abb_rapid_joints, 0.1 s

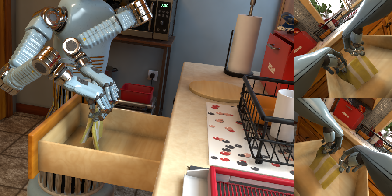R joints 33 42 4 98 80 -88 -36, 536 -193 854, -7 3 -100, 50 87 -1, 0, tips 17 78 124, 26 91 127, 7 93 126, -11 90 122, -28 93 106. L joints 118 6 -101 96 71 -94 148, 473 -131 853, 2 -7 -100, -87 -50 2, 0, tips 18 -82 122, 26 -95 129, 7 -95 127, -11 -90 123, -28 -93 107. Torso joints 303. Camera 1482 -729 1302, -74 59 -32, 59 80 11
T_ROB_R: MoveAbsJ [33.4,41.6,4.5,98.4,79.6,-87.7,-35.7], vmax, fine, tool0;
T_ROB_R: g_MoveTo 0.0;
T_ROB_R: Set_thumb [16.7,77.5,123.9];
T_ROB_R: Set_index [25.9,90.6,126.9];
T_ROB_R: Set_middle [6.7,92.7,126.4];
T_ROB_R: Set_ring [-11.2,90.5,122.4];
T_ROB_R: Set_little [-28.0,93.0,106.2];
T_ROB_L: MoveAbsJ [117.7,6.2,-100.7,96.3,70.5,-94.4,148.0], vmax, fine, tool0;
T_ROB_L: g_MoveTo 0.0;
T_ROB_L: Set_thumb [18.1,-82.0,122.4];
T_ROB_L: Set_index [25.5,-94.6,128.7];
T_ROB_L: Set_middle [6.6,-94.6,127.4];
T_ROB_L: Set_ring [-11.0,-90.3,122.5];
T_ROB_L: Set_little [-28.0,-92.9,106.6];
Set_torso [302.8];

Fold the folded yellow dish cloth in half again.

T_ROB_R: MoveAbsJ [37.7,39.2,-0.5,93.6,75.7,-86.3,-35.5], vmax, fine, tool0;
T_ROB_R: Set_thumb [18.4,93.6,118.4];
T_ROB_R: Set_index [21.5,78.1,122.0];
T_ROB_R: Set_middle [6.2,86.5,124.0];
T_ROB_R: Set_ring [-11.2,90.7,122.5];
T_ROB_R: Set_little [-27.9,93.7,106.1];
T_ROB_L: MoveAbsJ [114.9,10.9,-102.9,97.7,67.4,-90.4,146.5], vmax, fine, tool0;
T_ROB_L: Set_thumb [18.3,-92.7,115.9];
T_ROB_L: Set_index [21.4,-76.3,121.5];
T_ROB_L: Set_middle [6.0,-86.7,124.8];
T_ROB_L: Set_ring [-11.0,-90.6,122.6];
T_ROB_L: Set_little [-27.9,-93.5,106.5];
